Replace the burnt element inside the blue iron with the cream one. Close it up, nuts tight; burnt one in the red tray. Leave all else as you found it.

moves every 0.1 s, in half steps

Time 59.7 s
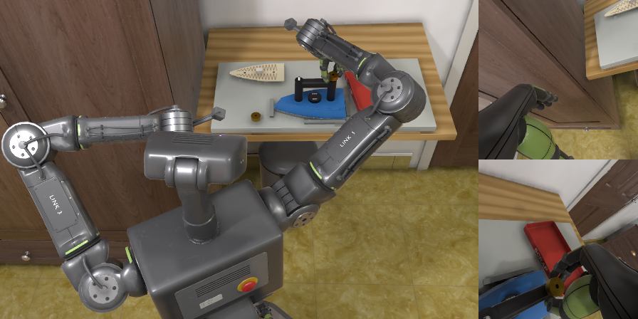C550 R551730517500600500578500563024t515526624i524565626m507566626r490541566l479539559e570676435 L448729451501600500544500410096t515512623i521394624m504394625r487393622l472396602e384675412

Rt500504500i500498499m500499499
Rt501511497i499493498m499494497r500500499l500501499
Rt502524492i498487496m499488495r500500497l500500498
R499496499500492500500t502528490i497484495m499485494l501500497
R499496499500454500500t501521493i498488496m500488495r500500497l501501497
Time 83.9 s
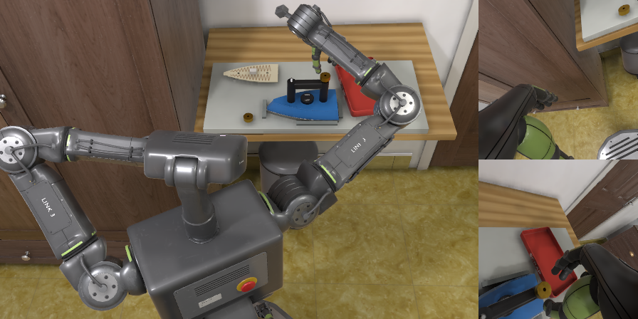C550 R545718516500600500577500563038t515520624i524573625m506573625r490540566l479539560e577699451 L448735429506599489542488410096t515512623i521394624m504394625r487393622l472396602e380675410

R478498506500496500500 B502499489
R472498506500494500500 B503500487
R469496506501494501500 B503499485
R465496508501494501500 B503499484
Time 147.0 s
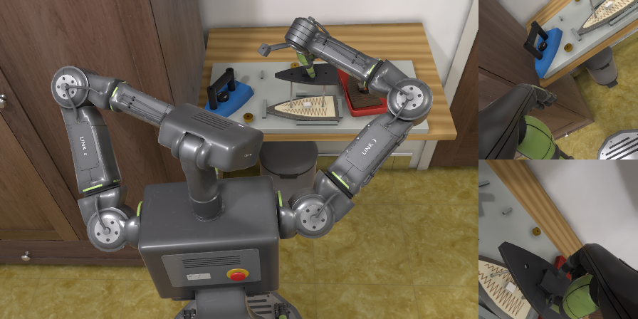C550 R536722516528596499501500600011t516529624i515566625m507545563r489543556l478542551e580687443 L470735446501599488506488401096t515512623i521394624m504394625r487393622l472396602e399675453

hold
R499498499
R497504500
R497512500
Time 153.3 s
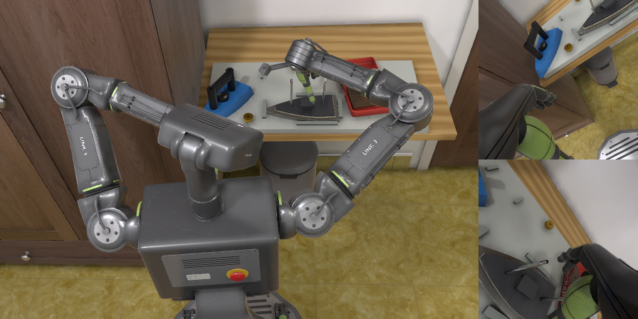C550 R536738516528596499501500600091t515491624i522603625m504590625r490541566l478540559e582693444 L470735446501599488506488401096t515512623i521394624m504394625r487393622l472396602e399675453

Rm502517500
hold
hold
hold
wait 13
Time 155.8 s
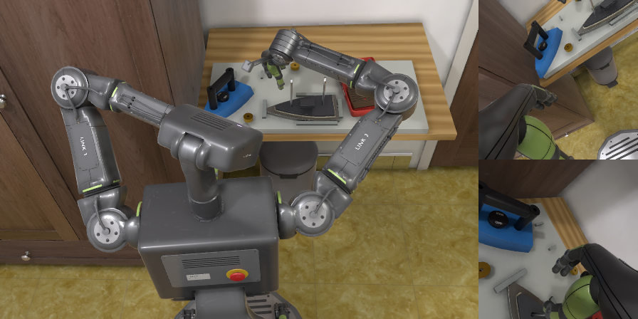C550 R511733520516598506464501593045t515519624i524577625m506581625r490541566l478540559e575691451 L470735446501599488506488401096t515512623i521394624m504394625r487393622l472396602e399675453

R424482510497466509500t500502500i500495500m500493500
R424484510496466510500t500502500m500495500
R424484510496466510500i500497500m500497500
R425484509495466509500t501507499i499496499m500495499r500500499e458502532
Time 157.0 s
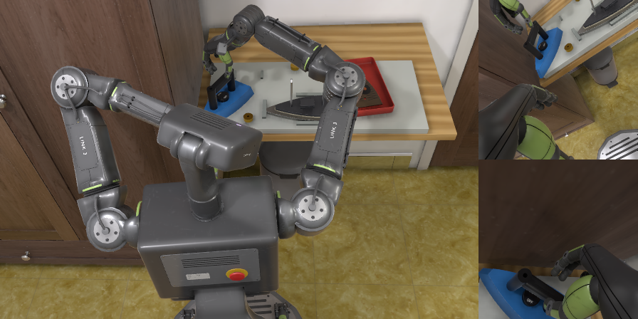C550 R470728526500600500416500554034t515522624i524571625m506571625r490540566l478540559e550697470 L469735446501599488506488401096t515512623i521394624m504394625r487393622l472396602e400675453

hold
hold
R500518497500502500500e507502498
R498538496500504500500e511508500
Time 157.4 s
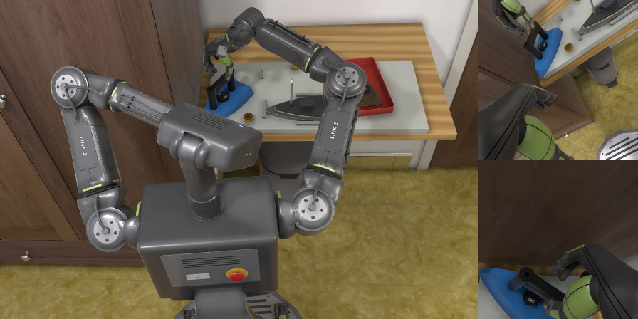C550 R471731526500600500416500555034t515522624i524571625m506571625r490540566l478540559e550697470 L469735446501599488506488401096t515512623i521394624m504394625r487393622l472396602e400675453

R500542497500504500500e510514501
R500534497e509516503
R500520497e504508501
hold
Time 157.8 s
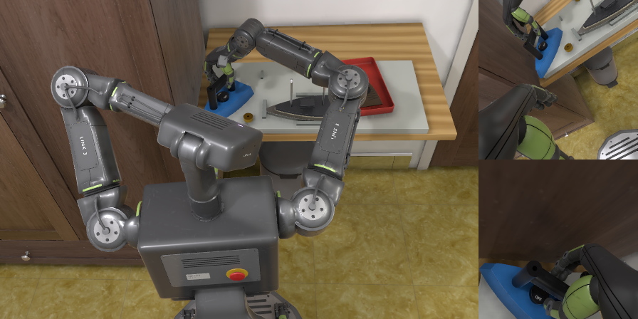C550 R471738526500600500417500556034t515522624i524571625m506571625r490540566l478540559e552700470 L470735446501599488506488401096t515512623i521394624m504394625r487393622l472396602e400675453

hold
Rt500504500i500495500m500495500
hold
Rt500504500i500495500m500495500
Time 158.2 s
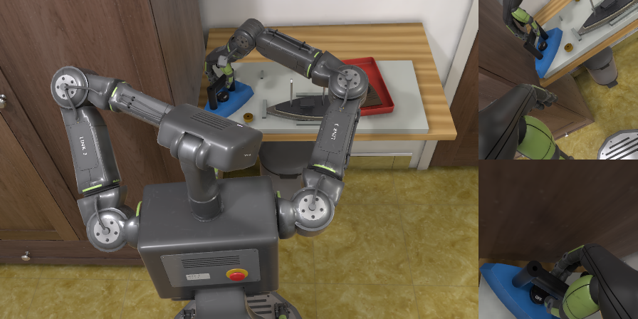C550 R471738526500600500417500556026t515525624i524567625m506567625r490540566l478540559e552700470 L470735446501599488506488401096t515512623i521394624m504394625r487393622l472396602e400675453

Rt500504500i500495500m500495500
Ri500499500m500495500
Rt500504500i500501500m500495500
Rt499500500i500498500m500499500
Rt501512497i499492498m500494497r500501499l501500499
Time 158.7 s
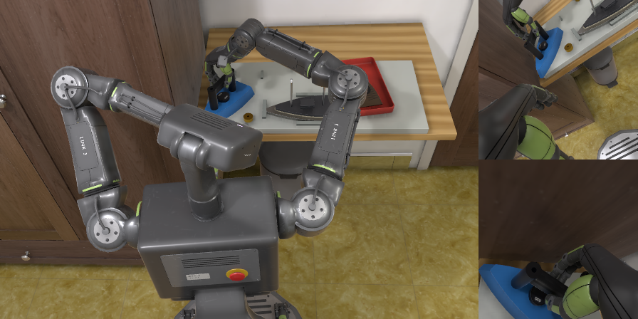C550 R471738526500600500417500556021t515528624i524565626m506563626r490540566l478540559e552700470 L469735446501599488506488401096t515512623i521394624m504394625r487393622l472396602e399675453

Rt502525491i498486496m499488494r500500497l501500498
Rt503532486i497484494m499484492l501500497
Rt503531487m499485493r500500497
Rt504531487i498483494m499484493r500500497l500500498
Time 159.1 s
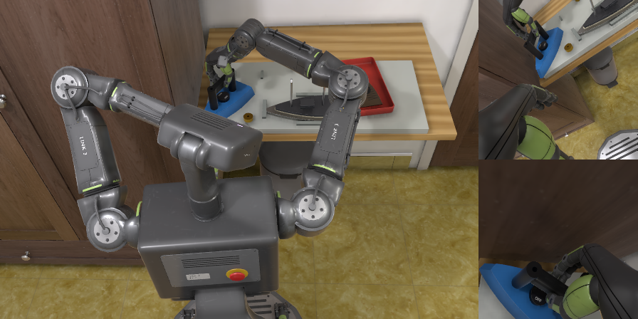C550 R471738526500600500417500556017t515530624i523562625m506562625r490540563l479540556e552700470 L470735446501599488506488401096t515512623i521394624m504394625r487393622l472396602e400675453

Rr500500497l500500498
Rr500500497l500501498
hold
Rr500501497l500501498
R499488499
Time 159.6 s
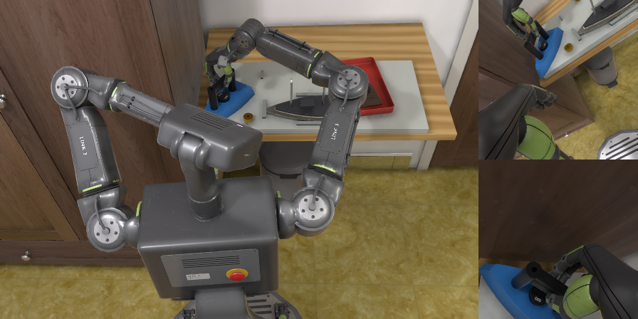C550 R471738526500600500417500556017t515530624i524562625m506562625r490540559l478541553e552700470 L470735446501599488506488401096t515512623i521394624m504394625r487393622l472396602e400675453

R499476499
R499448499r500501499l500501498
R500426497
R503404497500502500500
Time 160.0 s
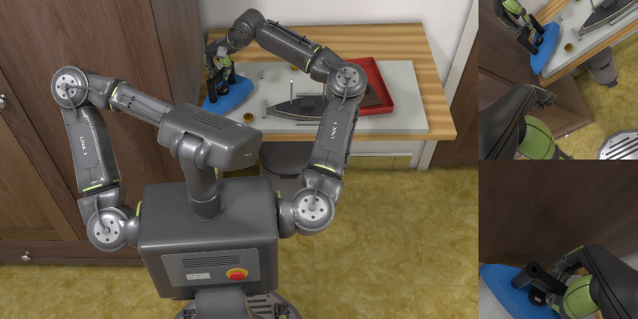C550 R471729526500600500417500556017t515530624i524562625m506562625r490541557l478542551e550697470 L470735446501599488506488401096t515512623i521394624m504394625r487393622l472396602e400675453

R511398497500506500500r500501499e480456486
R531404499500516500500e497454477
R552422500500526500500e515462473
R569446500500532500500e533474471
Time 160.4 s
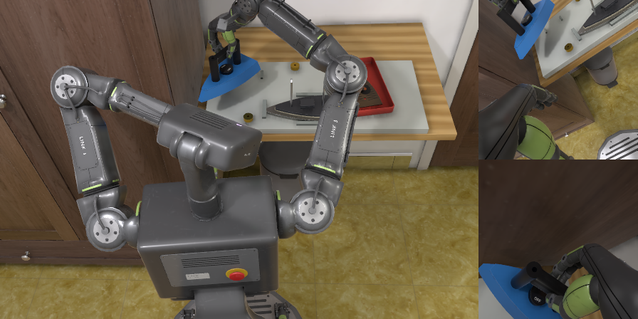C550 R477709526500600500424500565017t515530624i524562625m506562625r490542556l478542551e550688465 L469735446501599488506488401096t515512623i521394624m504394625r487393622l472396602e400674453

R575466500500536500500e542480468
R575478500500536500500e542484468
R575480500500536500500e539488471
R575478500499536499500e535488472
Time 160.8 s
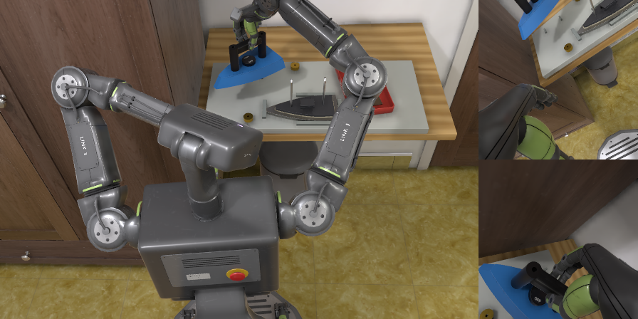C550 R494704526499600500445500583017t515530624i524562625m506562625r490542556l478542551e559684458 L470735446501599488506488401096t515512623i521394624m504394625r487393622l472396602e400675453

R574478501500536497500e530488471
R572480500501536499500e526490473
R572480500500536500500e525492474
R575478500499536499500e522492477
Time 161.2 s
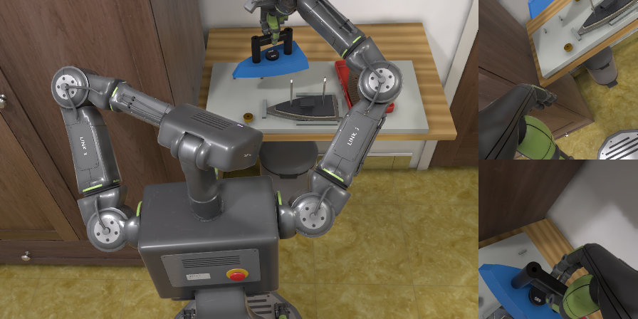C550 R509701527499600500467500594017t515530624i524562625m506562625r490542556l478542551e566682452 L470735446501599488506488401096t515512623i521394624m504394625r487393622l472396602e400675453

R575478500500536497500e519492477
R572480500501536499500e515492478
R566482500500534500500e512494481
R545496499499524499500
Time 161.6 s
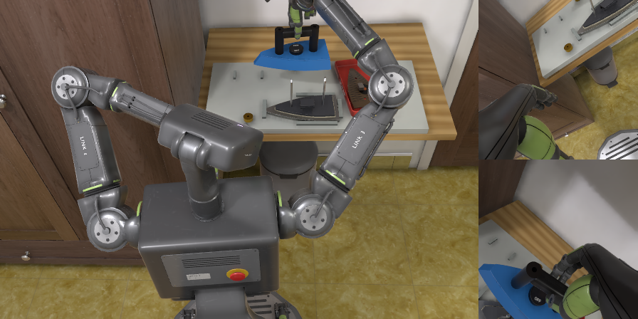C550 R527697527499600500497500600017t515530624i524562625m506562625r490542556l478542551e570681447 L470735446501599488506488401096t515512623i521394624m504394625r487393622l472396602e399675453

R523510499500512497500
R507508498501506499500
R500500497500502500500
hold
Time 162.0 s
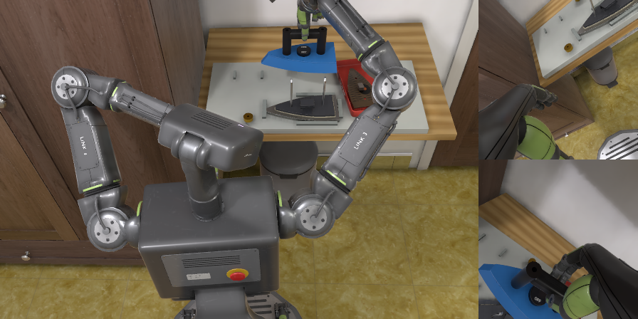C550 R531699528500600500503500600017t515530624i524562625m506562625r490542556l478542551e571682447 L470735446501599488506488401096t515512623i521394624m504394625r487393622l472396602e399675453

hold
R497494497
hold
R497494497
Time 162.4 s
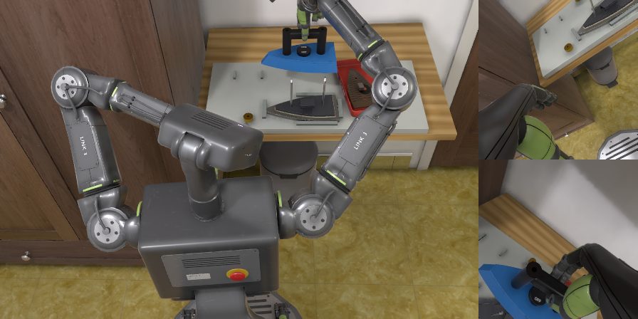C550 R531699527500600500503500600017t515530624i524562625m506562625r490542556l478542551e571682447 L470735446501599488506488401096t515512623i521394624m504394625r487393622l472396602e399675453

hold
hold
R501498479503498500500
R508504460
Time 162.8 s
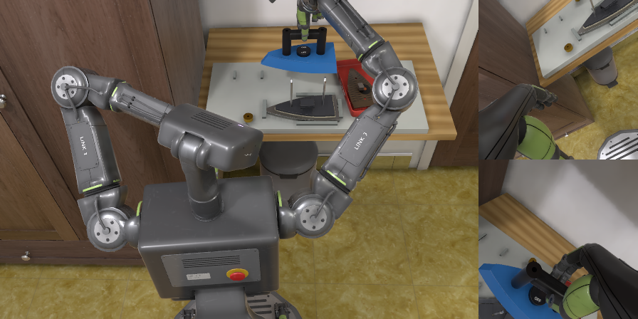C550 R531700526500600500502500600017t515530624i524562625m506562625r490542556l478542551e573682446 L470735446501599488506488401096t515512623i521394624m504394625r487393622l472396602e399675453

R514512447503498500500
R513522446503496500500
R506536462
R501544484e524520487
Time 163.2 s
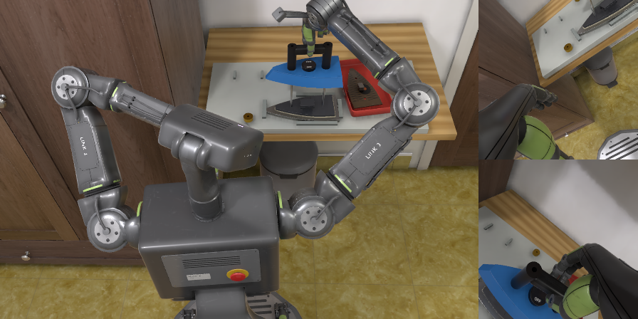C550 R534705516500600503500497600017t515530624i524562625m506562625r490542556l478542551e582687439 L470735445501599488506488401096t515512623i521394624m504394625r487393622l472396602e399675453

R497556497e518518492
R496562499e518524495
R497574497e520530497
R497578497e518532498
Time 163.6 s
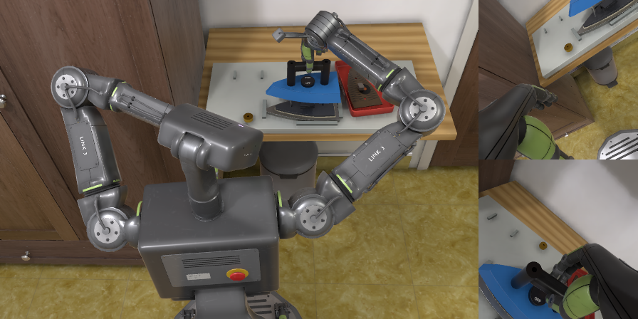C550 R534720516500600502500498600017t515530624i524562625m506562625r490542556l478542551e586692438 L470735446501599488506488401096t515512623i521394624m504394625r487393622l472396602e399675453

R497568497e516528498
R498556496e513522498
R497536497
R497522497t502524491i498487495m500488494r500501500
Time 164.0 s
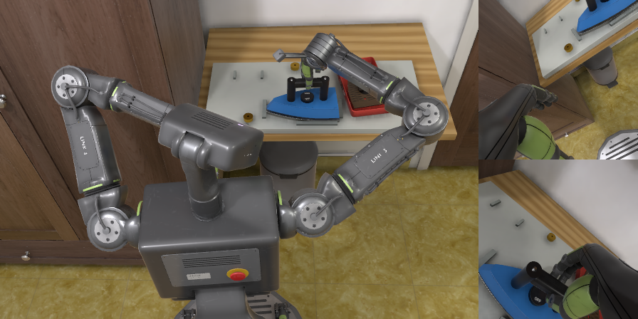C550 R534734516500600502500498600017t515530624i524562625m506562625r490542556l478542551e589697438 L470735446501599488506488401096t515512623i521394624m504394625r487393622l472396602e399675453

R498510496t500508498i499496499m500496499
Rt500499500i500501500m500501500r500499500
Rt500497500i500503500m499503500r500499500
Rt500495500i500504500m499504500
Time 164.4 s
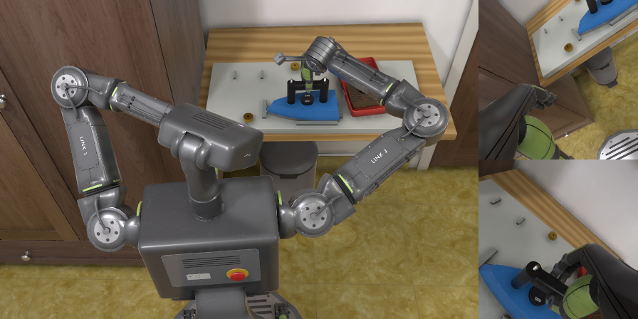C550 R534735516500600502500498600021t515528624i524565626m506565626r490542556l478542551e589698438 L470735446501599488506488401096t515512623i521394624m504394625r487393622l472396602e399675453

Rt500495500i500505499m500505499r500499504l500498504
Rt500497500l500499503
Rt500499500i500502500m501501500r500499507l501498505
hold
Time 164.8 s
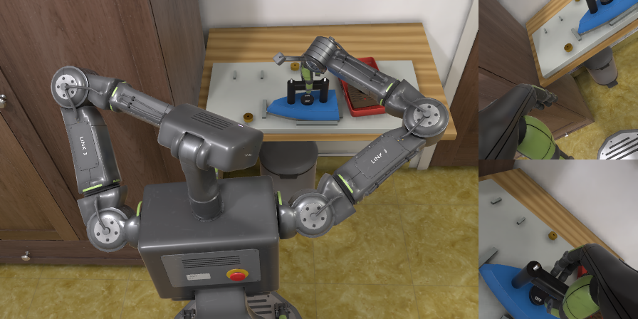C550 R534735516500600502500498600030t515524624i524569625m506569625r491541561l478540554e589698438 L470735445501599488506488401096t515512623i521394624m504394625r487393622l472396602e399675453

Ri500499500r500500504l500500502
Rt500501500l500500502
Rr499500502
Rl500500502
Rr500500501l500500502
hold
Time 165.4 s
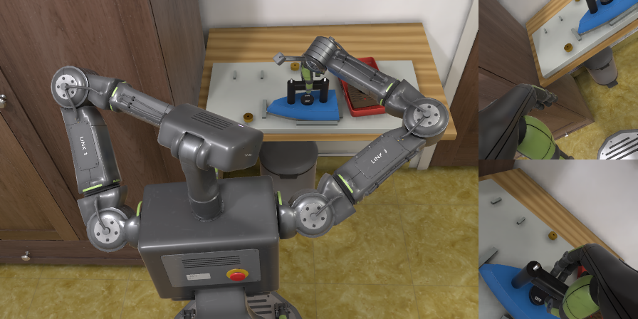C550 R534735516500600502500498600029t515525624i524569625m507569625r490540566l478539559e589698438 L470735445501599488506488401096t515512623i521394624m504394625r487393622l472396602e399675453

R497498500
hold
hold
R499498499
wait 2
R499478499t500495501i500505501m500505500
R499456499
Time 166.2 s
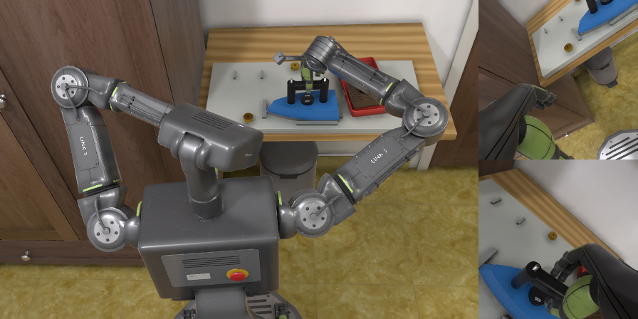C550 R534735516500600502500498600029t515525624i524569625m507569626r490540566l478539559e589698438 L470735445501599488506488401096t515512623i521394624m504394625r487393622l472396602e399675453

R489434497500498500500t500496500
R477424495500494500500
R454444490500488500500e475466509
R432480485500484500500
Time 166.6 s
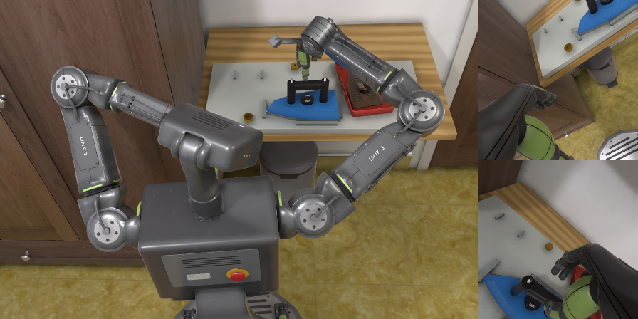C550 R529721515499600502496498600038t515520624i524573626m507574626r490540566l478539559e585692439 L470735445501599488506488401096t515512623i521394624m504394625r487393622l472396602e399675453

R419514484499482499500
R415536482497480500500
R413544481499478501500
R413546481500478500500e472494529
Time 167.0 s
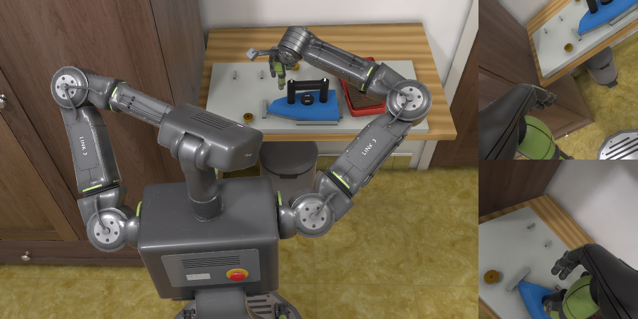C550 R511727511500600501480499598038t515520624i524573626m507574626r490540566l478539559e579690446 L470735446501599488506488401096t515512623i521394624m504394625r487393622l472396602e399675453

R415544482500480500500e465492531
R416546481499480501500e464498535
R429560482499484501500e470508535
R446566487500488500500e475514532
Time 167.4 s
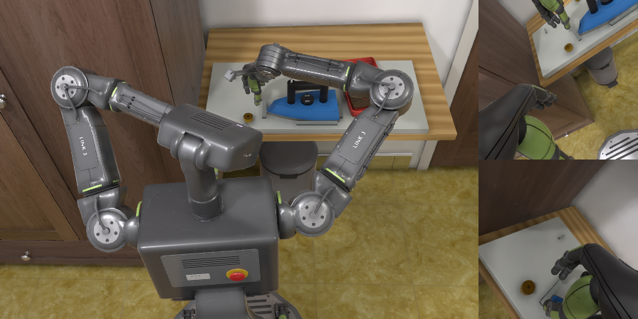C550 R495737508500600500468500595038t515520624i524573626m507574626r490540566l478539559e572689453 L470735445501599488506488401096t515512623i521394624m504394625r487393622l472396602e399675453

R469560492500492500500e486516523
R489542497
R498522496
R500504497
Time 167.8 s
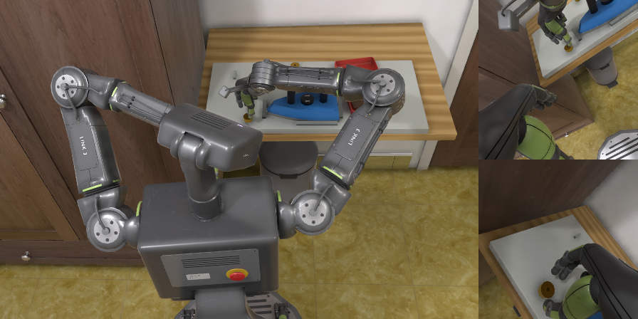C550 R489749507500600500463500593038t515520624i524573626m507574626r490540566l478539559e570692456 L470735446501599488506488401096t515512623i521394624m504394625r487393622l472396602e399675453

hold
hold
R500518503
R502536507
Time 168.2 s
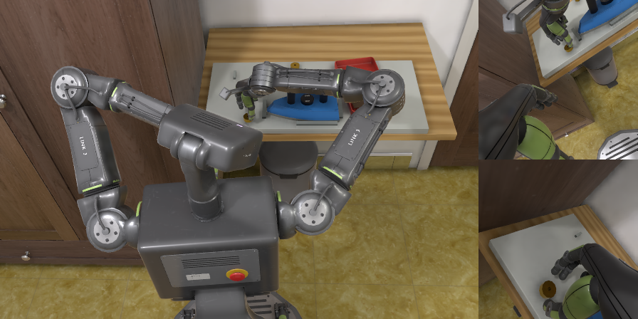C550 R490752508500600500463500593038t515520624i524573626m507574626r490540566l478539559e570693457 L470735445501599488506488401096t515512623i521394624m504394625r487393622l472396602e400675453

R500540506
R499536501
R497520497
R498504496
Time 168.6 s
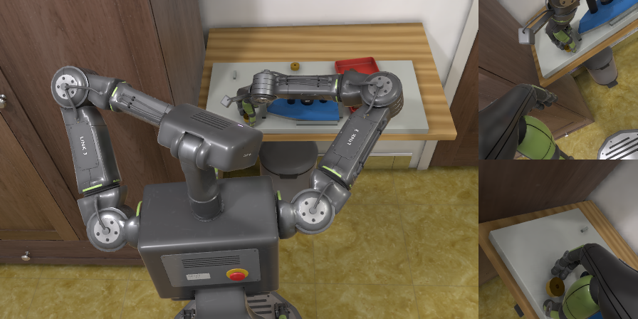C550 R490758508500600500464500593038t515520624i524573626m507574626r490540566l478539559e570697459 L470735446501599488506488401096t515512623i521394624m504394625r487393622l472396602e400675453

hold
Rt500506500i500493499m500494500
hold
Rt500505500i499493500m500494500
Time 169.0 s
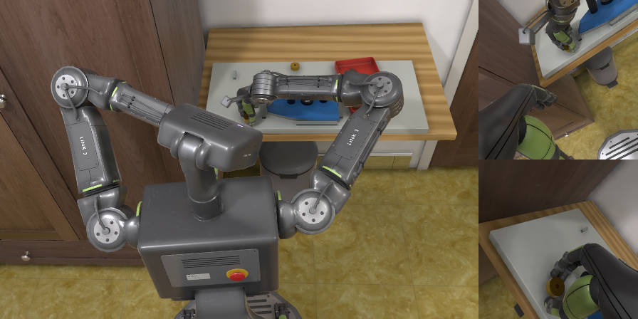C550 R490758508500600500463500593028t515525624i524567625m507568626r490540566l478539559e570697459 L470735446501599488506488401096t515512623i521394624m504394625r487393622l472396602e399675453

Rt500504500i499495500m500494500
Rt500504500i500495500m500494500
R499498499t500501500i500499500m500499500
Rt501513496i499494498m499495497r500500498l501500499
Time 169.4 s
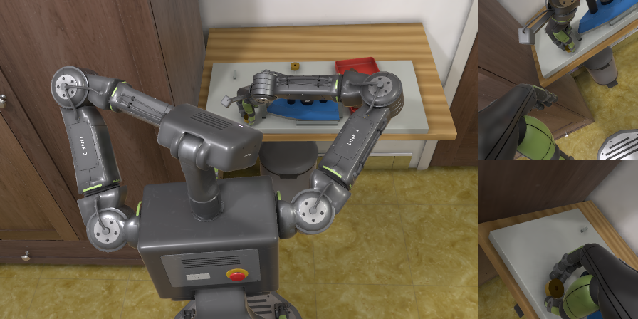C550 R490758508500600500464500593024t515525625i524564626m507565626r490540566l478539559e570697459 L470735446501599488506488401096t515512623i521394624m504394625r487393622l472396602e399675453

Rt502526491i498488496m499489494r500500497l501500497
Rt503533487i498484494m499484493
Rr500500497l501500497
Ri497483494m500484493r500500497
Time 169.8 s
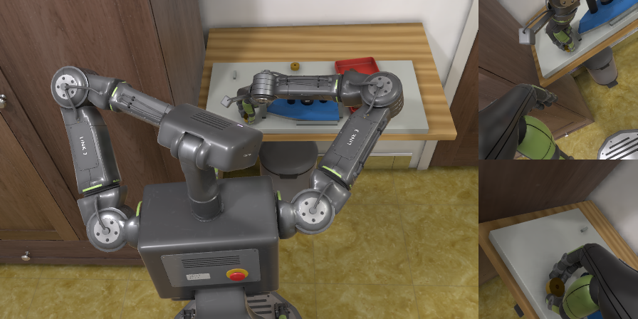C550 R490758508500600500463500593020t515529624i525563625m506564625r490540562l479539556e570697459 L470735446501599488506488401096t515512623i521394624m504394625r487393622l472396602e399675453

Rr500500497l500500498
Rr500500497l500500498
R499494499
R499482499t503531487i497483494r500501497l500501498
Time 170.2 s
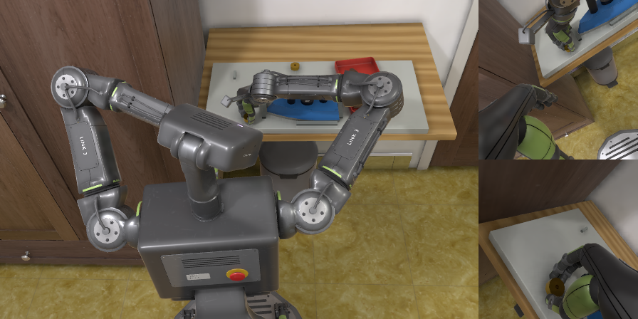C550 R490758508500600500463500593020t515529624i524563625m506564625r491540559l479540554e570697459 L470735446501599488506488401096t515512623i521394624m504394625r487393622l472396602e399675453

R499462499e498480490
R500434500e500470483
R503412500500498500500r499501499l500501499e504470479
R521404504500488500500e518480473
